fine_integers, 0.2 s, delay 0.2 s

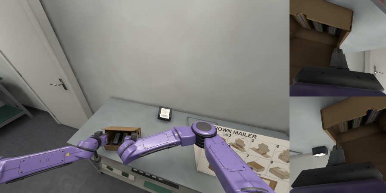R 484 14 130, 72 -14 -68, 25 96 7, 2. L 516 212 130, 74 -11 -66, 10 99 -6, 2. Base. Camera 136 -8 715, 80 -8 -60, -10 -100 0
48441,1434,12961,3317,22890,-529,219,51648,21223,12973,850,22961,-1156,189,0,0,0

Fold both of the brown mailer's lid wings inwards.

48146,1061,12374,2470,22312,-835,0,50450,21884,13522,1702,22797,-990,1993,0,0,-2
